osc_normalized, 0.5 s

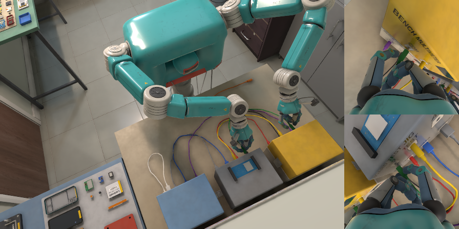R 558 75 103, 55 -1 -84, -84 -1 -55, 0, tips 0 24 80, 12 0 121, 0 -5 97, -7 0 120. L 543 295 114, 57 1 -82, 82 3 57, 0, tips 0 -24 80, 17 0 123, 0 5 97, -17 0 123. Base. Camera 758 -199 1021, -46 6 -89, 36 92 -13

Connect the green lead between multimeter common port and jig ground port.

[0.005, 0.000, -0.003, 0.008, 0.000, -0.004, 1.00, 0.000, 0.000, 0.000, 0.000, 0.000, 0.000, 0.000, 0.000, 0.000, 0.000, 0.000, 0.000, -0.052, -0.003, -0.006, 0.003, -0.003, 0.029, 1.00, 0.000, 0.000, 0.000, 0.000, 0.000, 0.000, 0.000, 0.000, 0.000, 0.000, 0.000, 0.000, 0.000, 0.000, 0.000]
